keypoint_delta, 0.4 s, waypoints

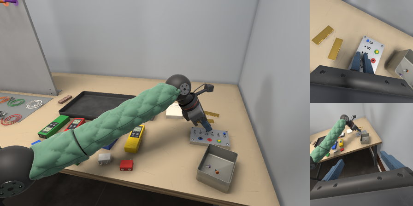R 20 203 -13, 26 49 83, 95 3 -31, 110. L 188 436 526, 58 82 0, 1 0 -100, 9. Camera 479, -2 52 85, 100 3 0

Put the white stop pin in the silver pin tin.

R500500500500500499500500499 L497460485494501489500501479
